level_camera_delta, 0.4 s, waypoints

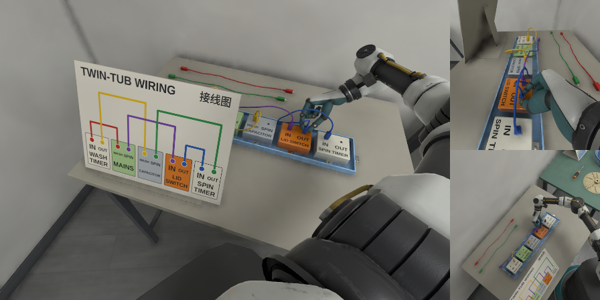R 280 494 472, -31 79 -53, -85 2 52, 0, tips 15 39 123, 17 60 125, 7 45 62, -10 43 56, -22 42 51. Base. Camera 557, 2 80 60, 100 -3 0

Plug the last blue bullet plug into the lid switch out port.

R500497500500500499500t505533482i505466481m500500500r500500500l501499500 B500500500
